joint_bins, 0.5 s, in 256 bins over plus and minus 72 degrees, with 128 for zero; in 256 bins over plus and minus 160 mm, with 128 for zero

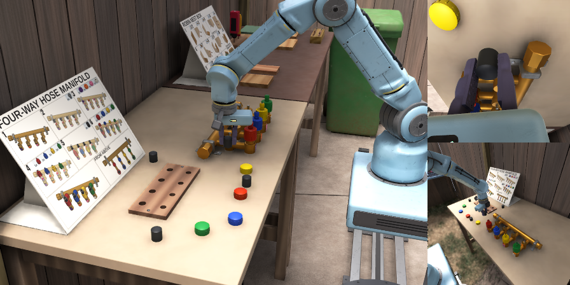R joints -31 34 -21 103 2 53 62, 544 143 82, 1 0 -100, 95 30 1, 24. Torso joints 493. Camera 204 1311 662, 27 -86 -44, -95 -30 0

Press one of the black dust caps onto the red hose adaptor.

148 109 142 138 111 135 61 46 128
